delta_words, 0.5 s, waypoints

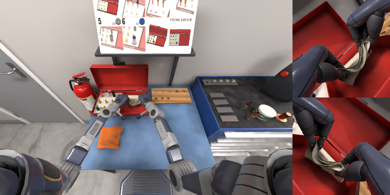R -45 668 488, -25 84 49, -38 -55 74, 0, tips 15 39 126, 16 54 126, 6 45 67, -10 42 60, -21 40 54. L -135 668 484, 25 84 49, -38 55 -74, 0, tips 15 -39 126, 17 -54 126, 6 -45 63, -10 -43 56, -22 -42 51. Base. Head 0 52. Camera 1570, 0 79 61, 100 0 0

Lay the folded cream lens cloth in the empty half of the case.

R right 1 down 8 near 9 tipnear 2 tipright 1 open 1t501510497i502490497m500500499r500500500l500500499 L down 9 near 9t502481494i502514495m500500500r500500500l500500500 B500500500
